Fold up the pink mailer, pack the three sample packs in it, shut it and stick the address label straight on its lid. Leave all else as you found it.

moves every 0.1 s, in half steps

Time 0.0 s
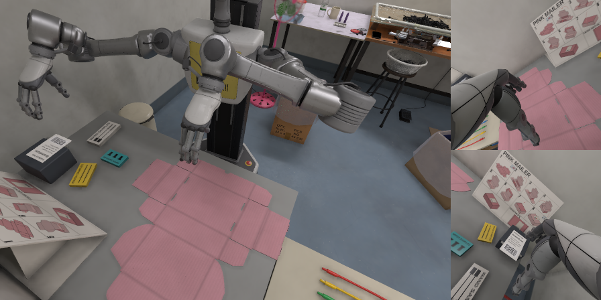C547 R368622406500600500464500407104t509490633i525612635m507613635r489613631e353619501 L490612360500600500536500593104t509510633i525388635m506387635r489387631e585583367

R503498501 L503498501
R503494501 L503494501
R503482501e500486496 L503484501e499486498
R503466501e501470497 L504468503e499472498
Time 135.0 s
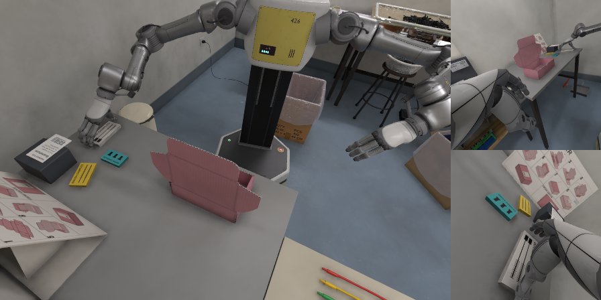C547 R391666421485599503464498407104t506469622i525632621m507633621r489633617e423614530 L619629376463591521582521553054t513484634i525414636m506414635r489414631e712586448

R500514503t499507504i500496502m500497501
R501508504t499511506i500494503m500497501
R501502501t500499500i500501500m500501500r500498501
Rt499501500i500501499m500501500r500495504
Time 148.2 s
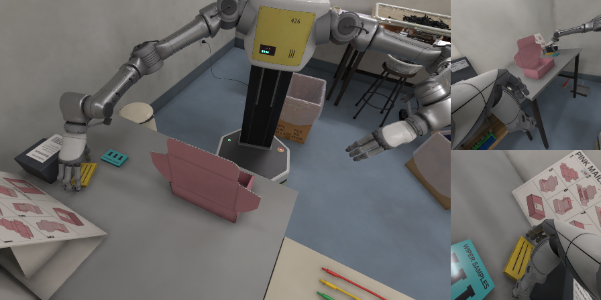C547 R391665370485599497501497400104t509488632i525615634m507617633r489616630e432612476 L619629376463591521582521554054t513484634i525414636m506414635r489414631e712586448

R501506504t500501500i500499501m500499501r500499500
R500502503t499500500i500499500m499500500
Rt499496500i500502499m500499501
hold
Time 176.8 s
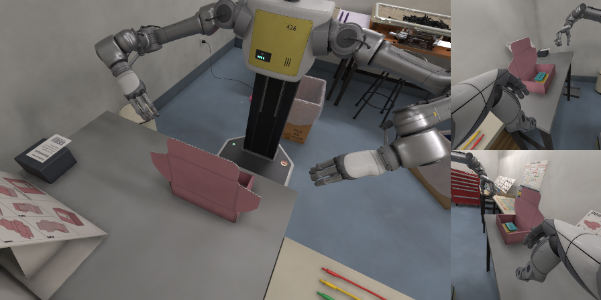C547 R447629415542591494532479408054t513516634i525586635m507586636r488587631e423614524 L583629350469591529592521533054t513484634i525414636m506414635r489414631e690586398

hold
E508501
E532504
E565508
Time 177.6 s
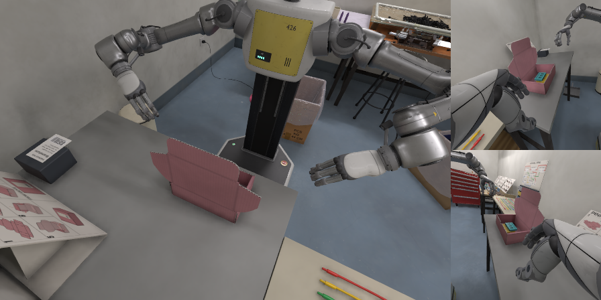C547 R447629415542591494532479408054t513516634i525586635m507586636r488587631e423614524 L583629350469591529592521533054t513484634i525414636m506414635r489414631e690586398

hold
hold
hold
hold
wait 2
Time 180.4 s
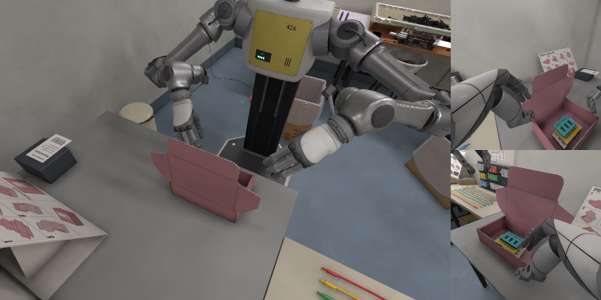C547 R490639387541590488482495402046t513516634i525578635m507579635r488578632e438635490 L539605340449584518564523574027t515470633i525427635m506425635r489424631e663591378

R577512456506524499500t501506501i500499500m500499500 L412448483505470506500m500500501
R554508469504518500500t500506499i500494499m500496499 L411448486503472507500
R530504483500510500500t500499500i500499500m500498500 L424456490503476507500
R512502497500504500500t500502500m500498500 L446468493502482504500
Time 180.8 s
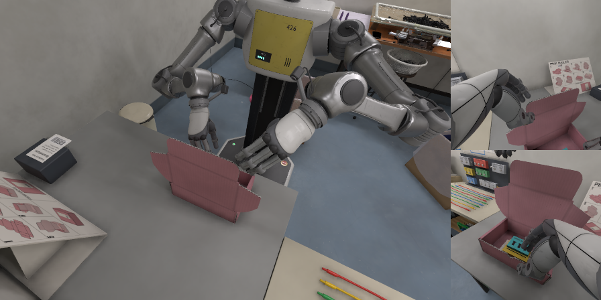C547 R502641379540591485468498405035t514523634i525574635m507575635r488575632e448640477 L519594335442580511545521587032t515473634i525425635m506425636r489424631e643593370

Rt500503500i500499500 L470480497499490503500
Rt501515497i499493498m500496499
Rt500501500i500501500m499500500
Rt500501500i500501500m500499500
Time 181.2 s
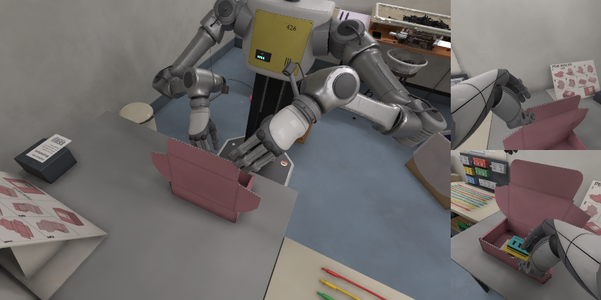C547 R503641379539591485468499405023t516532632i524570634m507573635r488575632e448640476 L517592335441580509543522588032t515473634i525425635m506425636r489424631e639594369

Rt499494502i501505502m500502501 L499498503
Ri500502501m500501500
hold
R499498503 L497498504
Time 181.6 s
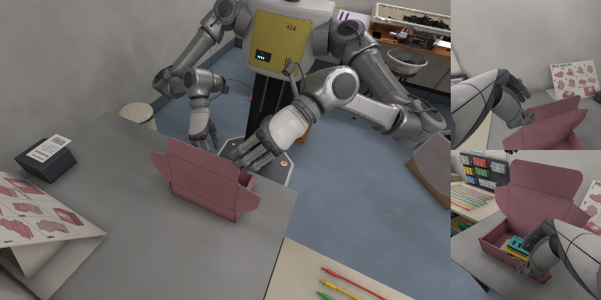C547 R502641379539591485468499405033t515526634i525575636m506575635r488575632e448640476 L517592335441580509543522588032t515473634i525425635m506425636r489424631e639594369

hold
R499498503
hold
hold
R501506502t501503500i500496500m500498500r500497500 L495506503t500499500r500501500
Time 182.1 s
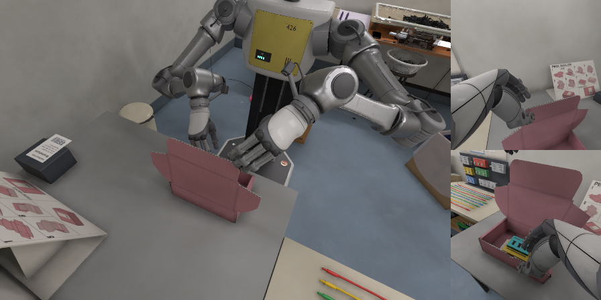C547 R502642379539591485468498405033t515526634i525575636m506575635r488575632e448640476 L516592335441580509543522588032t515473634i525425635m506425636r489424631e638594369

R501516502t501506500i500494500m500495500r500495500 L487516504t500497499m500502499
R500526500t501506500i500494500r500495500 L478528506t500493499i500503500m500503499
R498534501t501505500i500495500m500495500r500495500 L475534508498500501500t500498501i500502501m500502500r500502500
R501540502t500502499i500497499m500499500 L478530509t500498501i500503500m500504500r500505500
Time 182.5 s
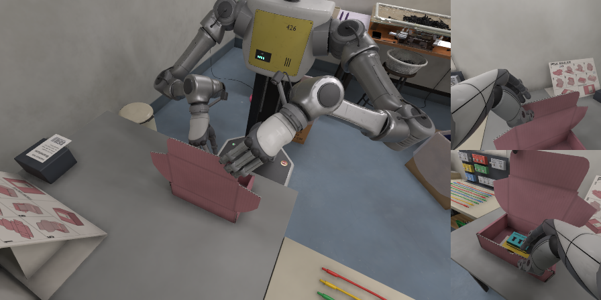C547 R502648379539591486468499405020t516533634i525568636m506569635r488569632e449643479 L511599336440580508543522588026t515469634i525427636m506428635r489426631e635598369

R501542502t501508497i500494498m500498499 L483522506498500501500t500498501i500504500m500504500r500505500
R501538502t500501500i500500499m500498500 L489516505t501496500i500506500m500505500r500505500
R501532502t500504500i500497500m500499500r500496500 L495510503t501495500m500504500r500505500
R501520502t499495502i500502501m500500501r500498500 L496504502t501495500i500505500m500504500r500505500
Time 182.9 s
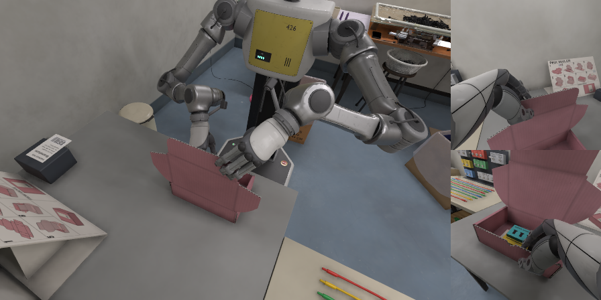C547 R502656379539591486468499405014t516536634i525565635m506568635r488566632e451646483 L509602336440580508543523587016t516465634i525433636m506433635r489433632e633601370

R501508502t500500501i500498501m500497501r500495500 Lt501496500i500506500m500505500r500505500
Rt500503500i500496500m500496500r500494500 Lt501496500m500505500r500506500
Rt501505500m500495500 Lt501496500i500505500m500505500r500506500
Rt501505500i500495500m500494500r500494500 Lt501496500i500506500m500505500r500506500
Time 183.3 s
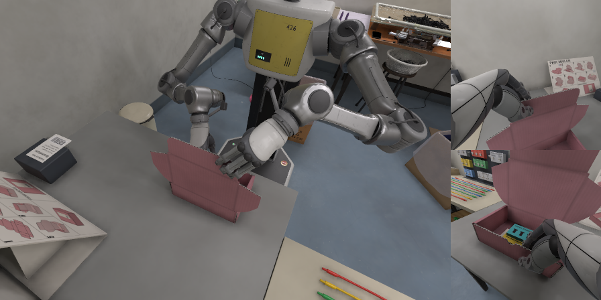C547 R502657379539591485468499405009t516538634i525562635m506564635r488561632e452647483 L509602336440580508543523587006t517461634i525438636m506438635r489439632e632602370

Rt501504500i500501500m500495500r500495500 Lt501496500i500506500m500505500r500506500
Rt501504500i500501500m500494500 Lt501496500i500506499m500505500
Rt501504500m500494500 Lt500495498i499504498m500501499r500504500
Rt501504500 Lt502483493i498510495m500503497r500503500
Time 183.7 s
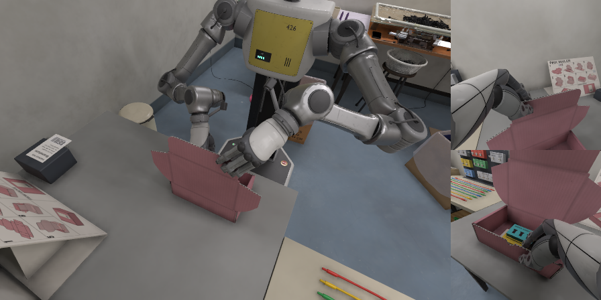C547 R502657379539591485468499405002t517542635i525563635m506558636r488556632e452647483 L509602336440580508543523588000t517459635i525442636m506443635r489445632e632602370

Rt500502500i500499500m500498499r500498499 Lt503471487i496516493m500505496
Rt501514495i499492498m500495497r500497499 Lt504469485i496518492m500507496r500506497
Rt503525488i498486494m500492495r500496498 Lt503470486r500507497
Rt504531484i497484493m499490494r501495498 Lt503471486i497519491m499507497
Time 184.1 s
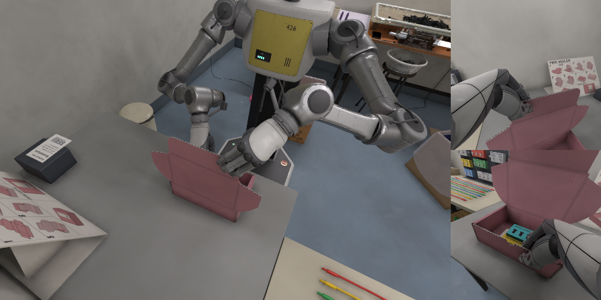C547 R502657379539591485468499405000t517544634i525559635m507557636r488555631e452647483 L509603336440580508543523587000t517456634i523442636m507443634r488446632e632602370

Rt503530485m499490494 Lt503471486
Rt503530486m499489495 L502496504t503471486
R503496501t503530486 L504496503t503470486i495518492r501507497
Rt503530485 Lt503470485
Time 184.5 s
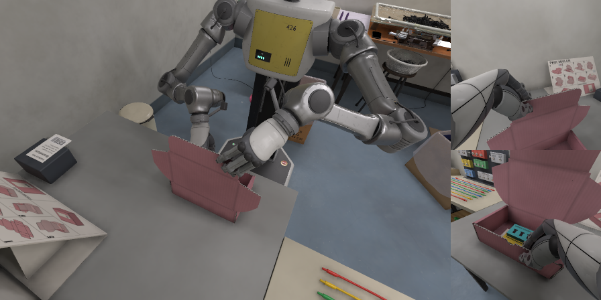C547 R502657379539591485468498405000t518545634i523559634m506557636r489555631e452647483 L509602336440580508543523588000t517457634i527443635m506444634r488446632e632602370

R501498502t503530485i499485494 Lt503470485
Rt503530485m499489494 Lt503470485
Rt503530485 Lt503470485
Rt503530485 L502498504496500502500t503470485m500506497
Rt503530485 L503498507491500504500t503470485
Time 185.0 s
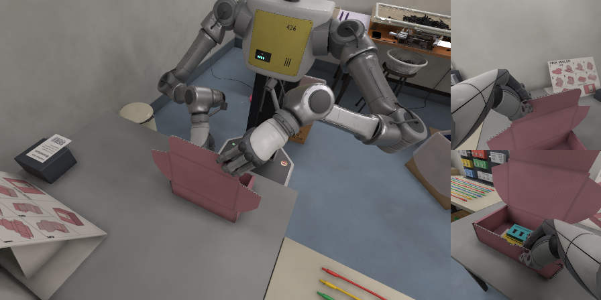C547 R502657379539591485468498405000t518545634i525559635m506557636r489555631e452647483 L509602336440580507542524587000t517457634i527443636m506444634r489446632e633602370

Rt503530485 L505500511484500508500t503470485
Rt503530485 L508502516475500512500t503470485i494518491
Rt503530485 L509504518468500516500t503470486
Rt503530485 L508506521466500517500t503470486e514566529
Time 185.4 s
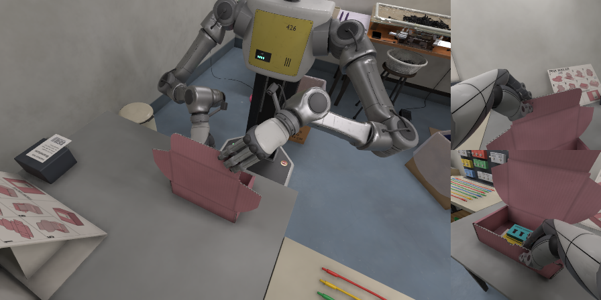C547 R502657379539591485468498405000t518545634i525559635m506557636r489555631e452647483 L511603338434574494539542582000t517457634i528443636m507444634r489447632e635611373

Rt503530485 L508508521466500517500t503470486m499505498
Rt503530485 L508512521466502517500t503470486i492519491r500505497
Rt503530485 L509516518466502517500t503470486
Rt503530485 L509520518466500517500t504470486
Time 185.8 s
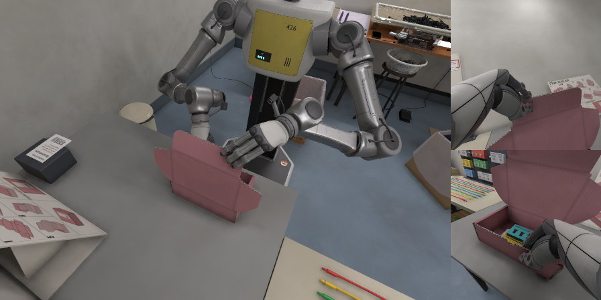C547 R502657379539591485468498405000t518545634i525559635m506557636r489555631e452647483 L512604342424560475532568566000t518456633i528441636m506444635r489447631e638627382

Rt503530485 L509526518468500516500t503471486i493521490r500506497
Rt502530485 L508530516468500516500t503472486
Rt502529485 L506538513470500512500t503472486i494521490m500507495r500505498
Rt502529485 L504548509479500508500t503474487i498523490
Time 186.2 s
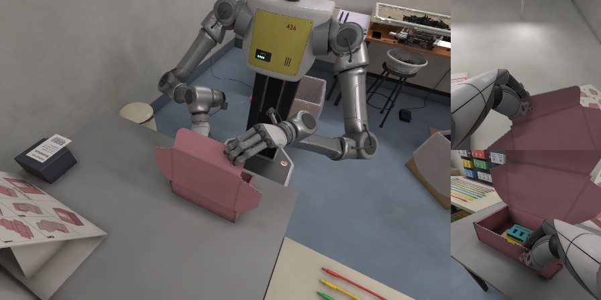C547 R502657379539591485468498405000t518545634i525559635m506557636r489555631e452647483 L514607346418544463524584548000t518453632i527439637m506441635r489444633e636645396

Rt502529485 L505550506489500505500t501487495i499512496m500505498r500504498e488558562
Rt502529486 L504544505495500503500t500501500i496501500m499502500r500503499e491542546
Rt502529486 L504538503i497497501m499502500e494528534
Rt502529485 L504532505t500499499m499502499r500506497e497520526
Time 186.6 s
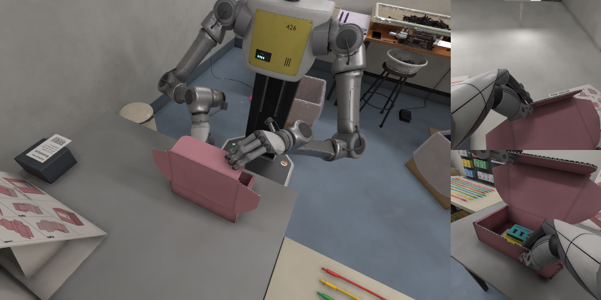C547 R502657379539591485468498405000t518545634i525559635m506557636r489555631e452647483 L515613348418541461522587543004t517459634i524440637m506439636r488437635e634654405

Rt502530485 L504530505t501496499r500508497e498518523
Rt502529485 L501532502e497516521
Rt502529485 L499536498t501497498i499496499m500501498r501509496e494516521
Rt502529486 L498538496t500502498i500493499m500498498r501503497e494516521
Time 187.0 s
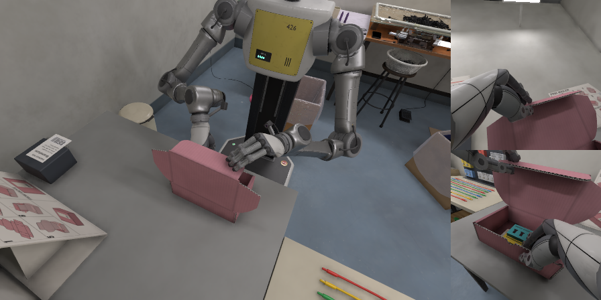C547 R502657379539591485468498405000t518545634i525559635m506557636r489555631e452647483 L516617348417540460522588542011t517462634i522437636m506432638r489428636e634658410

Rt502529486 L498538496t499508499i501491499m501494498r500501495e495512518
Rt502529486 L496530497t499508499m500497496r499502495e497508512
Rt502529486 L497520499t499507500i502497500m500501496r499506495e499502503
Rt502529486 Lt500503500r499512495e501498497
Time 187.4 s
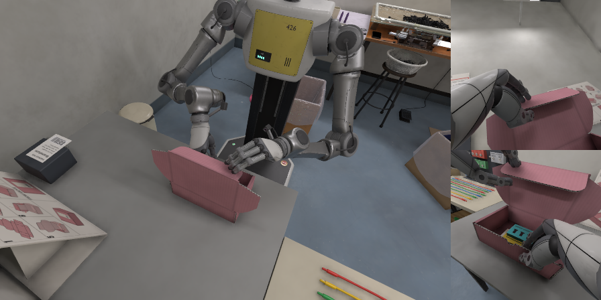C547 R502657379539591485468498405000t518544634i525559635m506557636r489554631e452647483 L515621348417540460522588543025t515470633i524429636m506427634r490418633e633660413

Rt502529486 L499510498t500500501r499514494
Rt502529486 Lt500498501m500502500r499517494
Rt502529486 Lm500501501r498518495
Rt502529486 Lr499512497
